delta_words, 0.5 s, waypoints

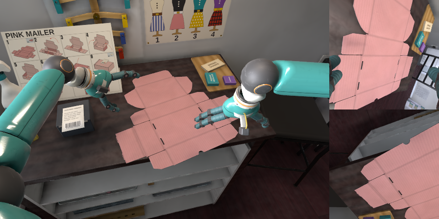R 207 494 370, 3 98 19, -100 2 6, 126, tips 0 -101 126, 12 100 130, -12 100 130. L -131 487 506, 55 72 42, 57 -70 44, 123, tips 0 71 145, 12 -68 147, -12 -68 147. Base. Camera 662, 1 75 66, 100 -1 0

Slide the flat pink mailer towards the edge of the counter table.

R left 39 down 66 away 60 tipaway 7 cw 8t500499500i500501499m500501499 L right 14 down 7 away 16 tipaway 1 ccw 3 tipright 2 close 33t500486500i500522500m500522500 B500500500
